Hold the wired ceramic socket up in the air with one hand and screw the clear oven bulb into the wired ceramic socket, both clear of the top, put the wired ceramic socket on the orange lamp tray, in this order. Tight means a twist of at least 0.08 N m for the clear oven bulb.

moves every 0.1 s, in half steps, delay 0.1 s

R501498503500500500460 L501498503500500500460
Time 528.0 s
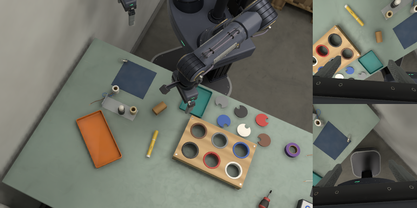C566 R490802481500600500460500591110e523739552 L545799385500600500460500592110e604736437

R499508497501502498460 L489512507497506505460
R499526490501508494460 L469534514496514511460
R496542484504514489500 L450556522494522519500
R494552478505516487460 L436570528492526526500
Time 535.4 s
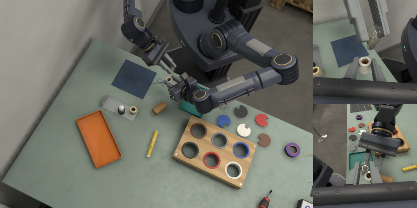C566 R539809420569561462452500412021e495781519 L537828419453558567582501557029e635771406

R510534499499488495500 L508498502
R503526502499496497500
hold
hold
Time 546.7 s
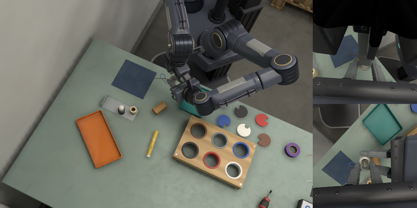C566 R541819418500600501537500407021e533768496 L541828420458557571586500551029e635771405

R501498503497608501500
R501498503499612502500
R501498503500610500500
R501500503500610500500
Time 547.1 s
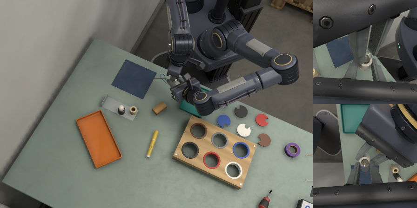C566 R541819418500600500457500409021e535766496 L541827420458557570586500551029e635771406

R501498503499610502500
R501498503499610502500
R501498503497608501500
R501500503498610499500
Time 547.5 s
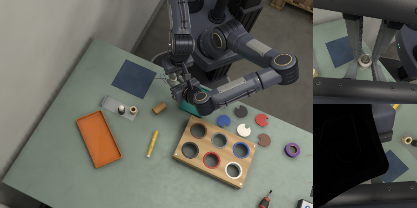C566 R541819418500600500405500469021e538765497 L541828420458557571586500551029e635771405

R501498503500612500500
R501498503500610500500e509500496
R501498503499610502500
R501500503499610502500
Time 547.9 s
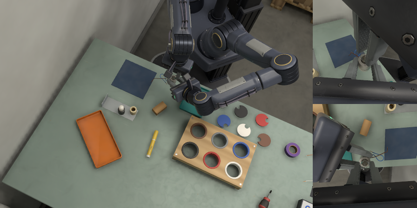C566 R541819418500600500408500540021e540763497 L541827420458557571586500551029e635771405

R501498503500610500500
R501498503498610499500
R501498503499610502500
R501498503499610502500
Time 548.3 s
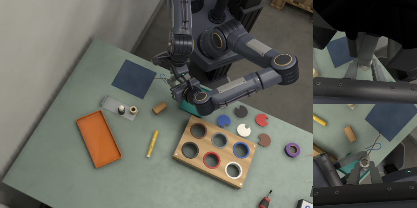C566 R541819418500600500476500597021e543762497 L541828420458557571586500551029e635771405

R501498503500610500500
R501498503498612499500
R501498503499608502500
R501498503499610502500
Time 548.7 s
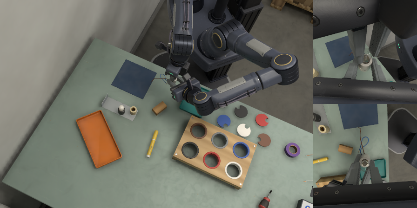C566 R541819418500600500555499583021e546761497 L541828420458557571586500551029e635771405

R501500503499610502500
R501498503499602502510
R501498503500564500500
R501498503
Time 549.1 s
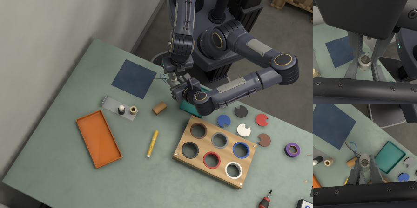C566 R541819418500600500596500527021e549761496 L541828420458557571586500551029e635771405

R500498504499504502500
R500500504499494502500e493502500
R502498504500454500500
R501498503500412500500
